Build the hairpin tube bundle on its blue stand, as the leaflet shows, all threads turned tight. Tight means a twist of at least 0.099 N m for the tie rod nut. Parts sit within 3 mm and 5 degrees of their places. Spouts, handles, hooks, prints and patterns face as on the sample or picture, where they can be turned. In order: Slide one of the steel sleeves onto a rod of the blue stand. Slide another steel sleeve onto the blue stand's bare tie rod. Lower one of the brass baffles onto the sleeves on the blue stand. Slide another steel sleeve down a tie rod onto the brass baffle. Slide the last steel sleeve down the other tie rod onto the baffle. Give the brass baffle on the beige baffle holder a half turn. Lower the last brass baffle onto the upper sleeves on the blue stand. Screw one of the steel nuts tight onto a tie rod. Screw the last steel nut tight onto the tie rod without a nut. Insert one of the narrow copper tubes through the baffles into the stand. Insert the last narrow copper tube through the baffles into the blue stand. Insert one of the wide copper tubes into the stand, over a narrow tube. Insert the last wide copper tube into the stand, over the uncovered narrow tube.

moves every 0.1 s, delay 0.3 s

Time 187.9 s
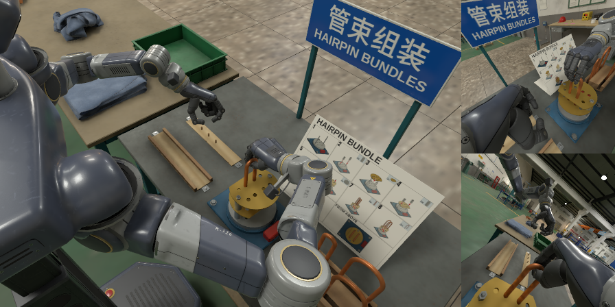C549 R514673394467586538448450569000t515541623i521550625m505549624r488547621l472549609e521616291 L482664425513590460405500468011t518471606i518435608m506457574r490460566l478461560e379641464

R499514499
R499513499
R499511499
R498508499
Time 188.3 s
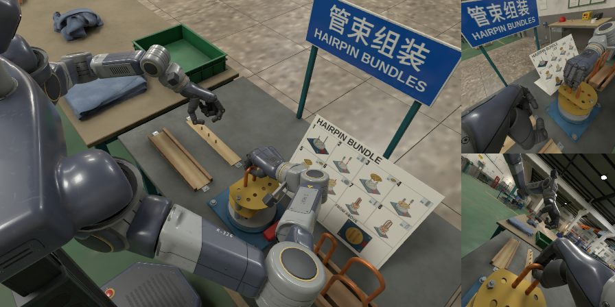C549 R514681394466586538448450569000t515541623i521550625m505549624r488547621l472549609e521622293 L483664425513590460405500468011t518471606i518435608m506457574r490460566l478461560e379641464

R499504500
R499501500
hold
hold
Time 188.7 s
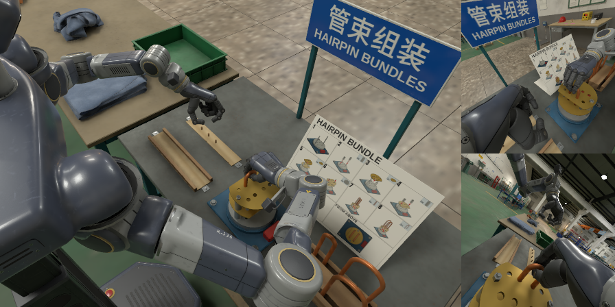C549 R514686394467586538448450569000t515541623i521550625m505549624r488547621l472549609e520625294 L482664425513590460405500468011t518471606i518435608m506457574r490460566l478461560e379641464

Rt501505499i500497499m500499500
R499498499t501500500i500499500m500499500
R499497500t500499500i500501500m500502500r500502500l500502500
R499497500t500497500i500502500m500503500r500503500l500503500
Rt500497500i500505501m500505500r500505500l500504500
R499496499t500492500i500510500m500511500r500513501l500512500
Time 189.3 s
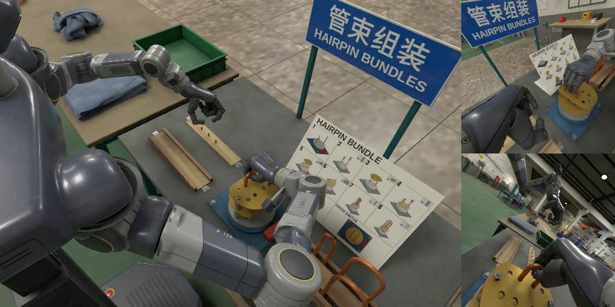C549 R514686394467586538448450569000t515540624i521551625m505549625r488547621l472549609e520625294 L482664425513590460405500468011t518471606i518435608m506457574r490460566l478461560e379641464

R499487499t500482500i500514500m500514500r500523501l500522500
R500479499500501500500i500514500m500516501r500518500
R504474495500505500500t501489500i500511500r500510500
R509474489500509500500t501497500m500506500r500503500l500504500
